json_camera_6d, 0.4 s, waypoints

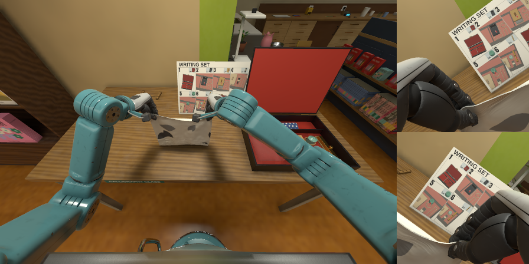R 39 -61 513, -17 44 88, 1 -90 44, 0, tips 14 39 125, 21 50 126, 4 50 126. L -171 -64 514, 17 43 88, -1 90 -44, 0, tips 15 -39 125, 22 -51 126, 4 -48 126. Base. Head 0 49. Camera 1364, 0 -66 -75
{"right": {"position": [0.039, -0.061, 0.513], "rotation": [-0.985, -0.086, -0.151, 0.010, -0.896, 0.444], "gripper": 0.000, "thumb": [0.014, 0.039, 0.125], "index": [0.021, 0.050, 0.126], "middle": [0.004, 0.050, 0.126]}, "left": {"position": [-0.171, -0.064, 0.514], "rotation": [0.985, -0.066, -0.160, -0.011, 0.899, -0.437], "gripper": 0.000, "thumb": [0.015, -0.039, 0.125], "index": [0.022, -0.051, 0.126], "middle": [0.004, -0.048, 0.126]}, "base": [0.000, 0.000, 0.000], "head": [0.001, 0.849]}

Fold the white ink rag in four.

{"right": {"position": [0.038, -0.018, 0.509], "rotation": [-0.986, -0.064, -0.155, 0.009, -0.941, 0.337], "gripper": 0.000, "thumb": [0.015, 0.049, 0.123], "index": [0.020, 0.043, 0.124], "middle": [0.004, 0.046, 0.125]}, "left": {"position": [-0.171, -0.021, 0.510], "rotation": [0.985, -0.048, -0.166, -0.010, 0.944, -0.330], "gripper": 0.000, "thumb": [0.016, -0.049, 0.122], "index": [0.020, -0.045, 0.124], "middle": [0.004, -0.045, 0.124]}, "base": [0.000, 0.001, 0.000], "head": [-0.004, 0.848]}
